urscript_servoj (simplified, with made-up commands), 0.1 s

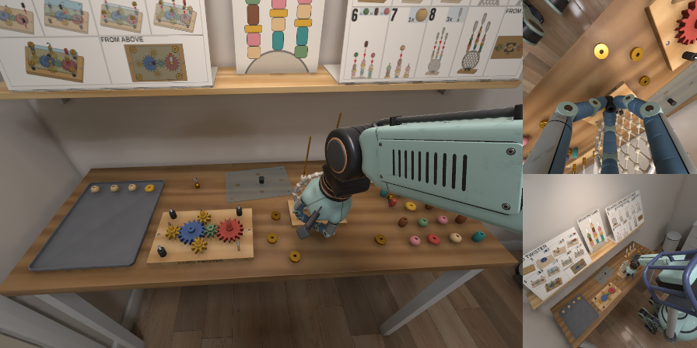R joints -11 -11 119 -3 43 -7, 416 70 92, 26 6 -96, 91 32 27, 10, tips 0 -13 146, 12 7 146, -10 6 146. Torso joints 28. Base. Head -3 42. Camera 105 206 518, 74 -4 -67, -5 -100 0
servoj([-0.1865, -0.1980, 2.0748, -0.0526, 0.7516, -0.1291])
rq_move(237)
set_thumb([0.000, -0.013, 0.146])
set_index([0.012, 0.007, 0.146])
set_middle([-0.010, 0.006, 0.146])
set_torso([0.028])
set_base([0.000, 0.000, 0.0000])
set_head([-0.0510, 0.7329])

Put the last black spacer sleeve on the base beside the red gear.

servoj([-0.3867, -0.1589, 2.0259, -0.1655, 0.8147, 0.1287])
rq_move(255)
set_thumb([0.001, -0.003, 0.141])
set_index([-0.002, -0.002, 0.137])
set_middle([0.000, 0.002, 0.141])
